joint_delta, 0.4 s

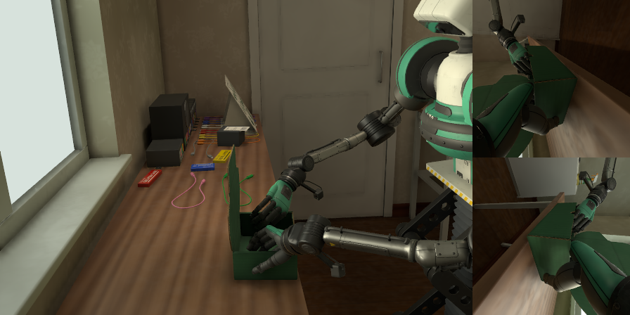R joints 24 45 -42 101 63 -28 -81, 530 -126 792, 73 2 -68, -2 100 2, 11, tips 15 33 125, 21 60 126, 4 59 126, -13 59 122, -28 61 109. L joints 30 41 -45 94 79 -33 -100, 546 100 796, 73 -13 -67, 17 99 -1, 11, tips 15 -33 124, 21 -58 126, 4 -59 125, -13 -59 121, -28 -63 109. Torso joints 268. Base. Camera 572 1081 1371, 1 -96 -30, -100 0 -5

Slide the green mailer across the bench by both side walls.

R500500499498500503497489t500508498i500495499m500496499r500496499l501492500 L500500500499500500499495t500497500i500499498m500503500r501504500l500509500 B500500500
